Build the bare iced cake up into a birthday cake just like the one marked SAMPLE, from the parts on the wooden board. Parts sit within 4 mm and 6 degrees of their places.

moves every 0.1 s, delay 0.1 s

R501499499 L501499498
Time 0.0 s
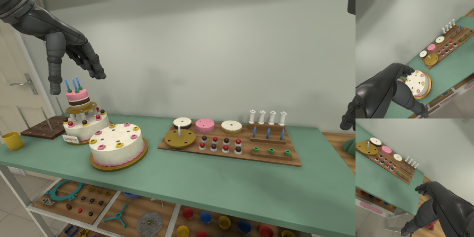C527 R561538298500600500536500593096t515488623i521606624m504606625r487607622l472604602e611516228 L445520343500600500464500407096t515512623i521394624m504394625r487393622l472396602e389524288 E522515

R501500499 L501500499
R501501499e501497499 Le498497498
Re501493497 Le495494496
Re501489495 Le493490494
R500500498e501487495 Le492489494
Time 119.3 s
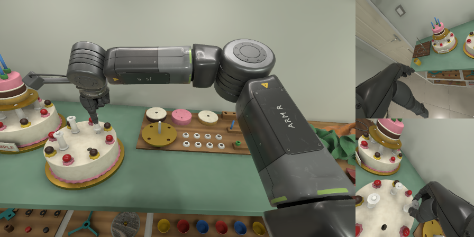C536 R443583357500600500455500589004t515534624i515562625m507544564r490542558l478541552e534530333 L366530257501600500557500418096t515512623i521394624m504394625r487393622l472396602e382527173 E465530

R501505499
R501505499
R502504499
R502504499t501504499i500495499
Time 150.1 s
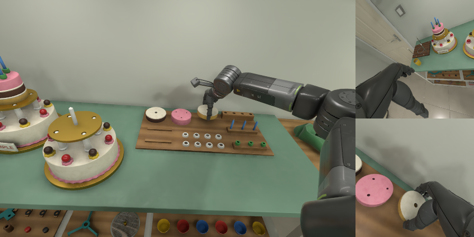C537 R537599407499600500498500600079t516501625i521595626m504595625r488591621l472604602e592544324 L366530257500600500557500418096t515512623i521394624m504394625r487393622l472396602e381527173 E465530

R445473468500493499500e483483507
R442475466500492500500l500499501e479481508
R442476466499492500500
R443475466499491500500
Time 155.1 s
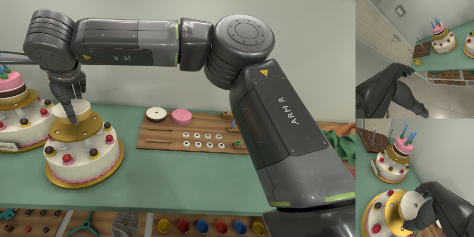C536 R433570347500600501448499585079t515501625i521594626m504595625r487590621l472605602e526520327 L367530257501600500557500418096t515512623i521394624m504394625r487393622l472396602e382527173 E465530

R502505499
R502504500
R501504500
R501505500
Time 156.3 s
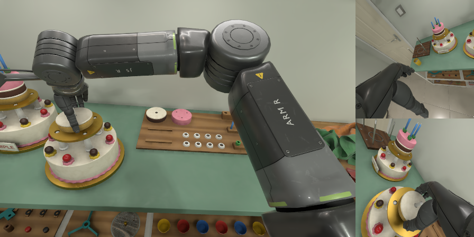C536 R433577347500600501448499585079t516501625i520594626m504595625r488590621l472605602e526522328 L367530257501600500557500418096t515512623i521394624m504394625r487393622l472396602e382527173 E465530

R501502500t500505500i500498500m500498500r500499500
R502501500t499500500i501501500m500501500r500501500
Rt499499500i500501500m500502500r500502500l500501499
Rt500499500i500502500m500502500r500503500l500502498
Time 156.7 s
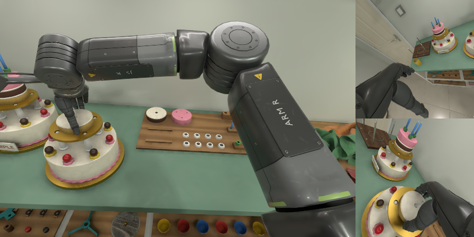C536 R433578347500600501448499585083t515498624i521596626m504596626r488591621l472605602e526523328 L367530257501600500557500418096t515512623i521394624m504394625r487393622l472396602e382527173 E465530

Rt500499500i500502500m500502500r500503500l500504498
Rt500495500i500505500m500505500r500506500l500506496
Rt500490498i500509498m500509499r500514500l500509493
R501499500i500506499m500507500r500512500l500506496
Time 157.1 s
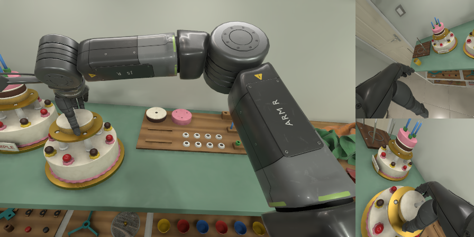C536 R433578347500600501448499585095t515492624i521603625m504602625r488600622l472612597e526523328 L367530257501600500557500418096t515512623i521394624m504394625r487393622l472396602e382527173 E465530

Rt500495499m500504500l500502499
Rl500497502
R501497499l500496503
R501487499l500497503
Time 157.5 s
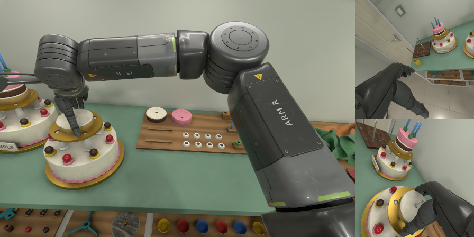C536 R433578347500600501448499585096t515487623i521605624m504606625r488606622l472611597e526523328 L367530257501600500557500418096t515512623i521394624m504394625r487393622l472396602e382527173 E465530

R503476502500501501500t500499499i500502499m500502499r500503499l500499501
R512473512500504501500l500498501
R523479524500507500500r500502499
R533496537500510500500t500499500l499499501
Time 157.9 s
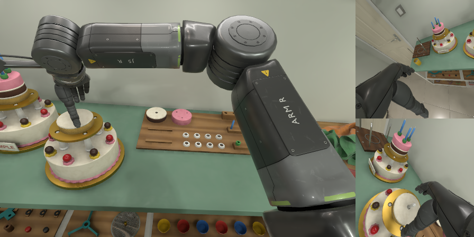C536 R437570352499600501452499588096t515486622i521607623m504608624r488609621l472607601e530520328 L367530257501600500557500418096t515512623i521394624m504394625r487393622l472396602e382527173 E465530

R539512545499512500500
R542522549499513500500e524512510
R542522549500514500500l500499500e522511508
R542522549500514500500l500499500
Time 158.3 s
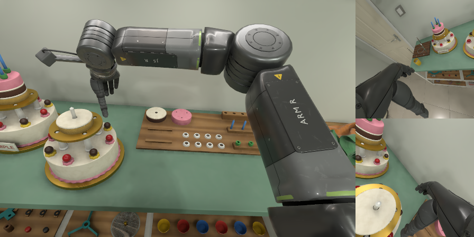C537 R452576370499600500468500595096t515486622i521607623m504608624r488609620l472606601e539524331 L367530257501600500557500418096t515512623i521394624m504394625r487393622l472396602e382527173 E465530

R542523549500514500500
R542523549500514500500l500501500
R543523549500514499500l501500500
R542522549500512500500
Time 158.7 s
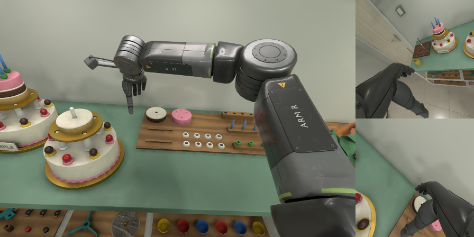C537 R469586390500600499487500599096t515486622i521607623m504608624r488609620l472606601e546531334 L366530257501600500557500418096t515512623i521394624m504394625r487393622l472396602e382527173 E465530

R541524547501511500500
R537530541501508500500l500501500
R529535533501505500500
R518533520500503500500
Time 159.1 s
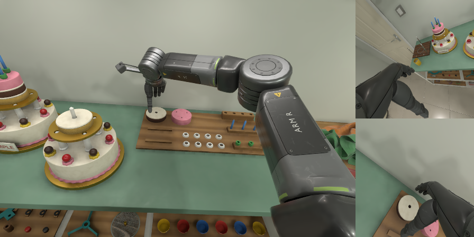C537 R483598407500600500498500600096t515486622i521607623m504608624r488609620l472607601e548539337 L366530257500600500557500418096t515512623i521394624m504394625r487393622l472396602e382527173 E465530

R508525508e497510502
R502513501
hold
hold
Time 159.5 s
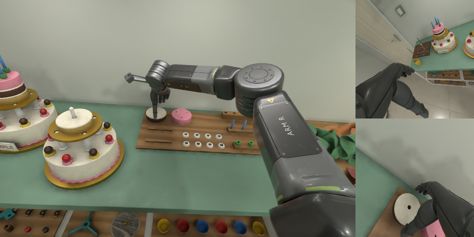C537 R485605409500600499499501600096t515486622i521607623m504608624r488609620l472607601e548541337 L367530256501600500557500418096t515512623i521394624m504394625r487393622l472396602e382527172 E465530

hold
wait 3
R500499499
hold
hold
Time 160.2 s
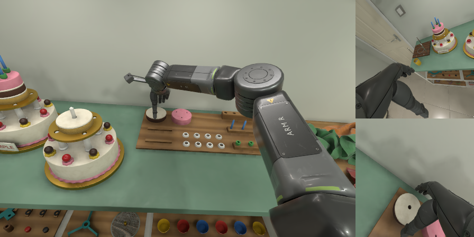C537 R484605409500600500499500600096t515486622i521607623m504608624r488609620l472607601e548541337 L366530256501600500557500418096t515512623i521394624m504394625r487393622l472396602e382527173 E465530

hold
R499506499
R498513499t500503501i500498501m500497501r500497501l500497502
R499516499t500504501i500499500m500499500
R500513500t500509502i500496501m500498500r500494501l500496503
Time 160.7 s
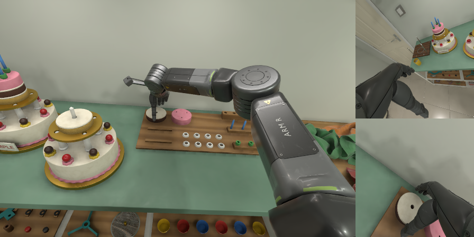C537 R484609409500600500499500600096t515488623i521606624m504607625r488607621l472604602e546543337 L366530256501600500557500418096t515512623i521394624m504394625r487393622l472396602e382527173 E465530

R501509500t500503501i500497501m500496500r500497500
Rt499500500i500499501r500494500
R501500499t499503500i500497501m500494500r500495500
Rt500506501i500492501m500494501r500494500
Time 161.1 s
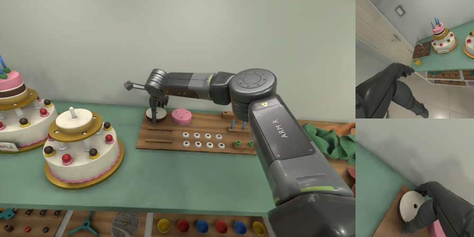C537 R484612409500600500499500600095t515493624i521603625m504602625r488600621l472601604e546545338 L367530256501600500557500418096t515512623i521394624m504394625r487393622l472396602e382527172 E465530

Rt500506500i500494500m500494500r500494500
Rt500501500i500496500m500494500r500494500
Rt500499500i500501500m500499500r500494500l500502499
Rt500507502i500497501r500498500l500504498
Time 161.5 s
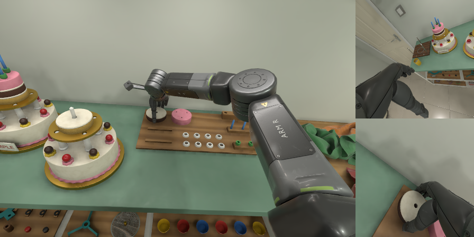C537 R484612409500600500499500600087t515495624i521597625m504597625r488592621l472602603e546545338 L367530256501600500557500418096t515512623i521394624m504394625r487393622l472396602e382527172 E465530

Rt500516502i500493501m500498500
Rt500520501i500490501m500495500l500501500
Rm500494500r500499500
Rt500516501r500495501
